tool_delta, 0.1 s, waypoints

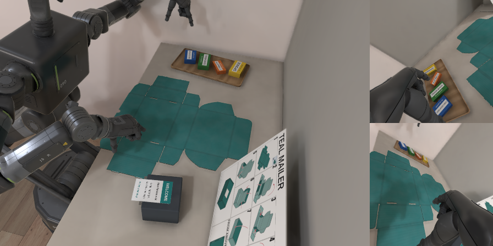R -148 741 656, 16 98 13, 75 -21 63, 69, tips 15 -11 123, 15 102 125, 6 44 75, -10 40 67, -21 39 60. L 3 638 1254, 0 100 0, -94 0 33, 70, tips 15 12 123, 15 -103 124, 6 -43 74, -10 -40 66, -21 -39 60. Base. Camera 1674, 3 71 70, 100 -4 0

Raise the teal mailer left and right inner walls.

R492490518500500500484t500512501i500488500m500500500r500501499l500500499 L505498510501501503482t500490502i500516497m500500500r500501500l500500500 B500500500
